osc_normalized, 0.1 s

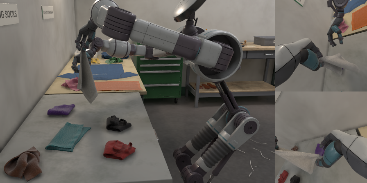R 735 -339 1039, -13 87 -48, 97 0 -25, 53, tips 22 21 153, 30 94 155, 6 94 155. L 714 -197 1177, 29 25 -93, -64 77 1, 0, tips 22 -50 152, 29 -70 154, 6 -68 152. Base. Camera 586 1332 1394, -12 -95 -30, -99 12 1

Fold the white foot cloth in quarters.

[0.015, 0.012, -0.001, -0.023, 0.019, 0.006, 0.14, 0.000, 0.000, 0.000, 0.000, 0.000, 0.000, 0.000, 0.000, 0.000, 0.001, 0.001, -0.003, -0.006, 0.005, -0.065, 1.00, 0.000, 0.000, 0.000, 0.000, 0.000, 0.000, 0.000, 0.000, 0.000, 0.000, 0.000, 0.000]
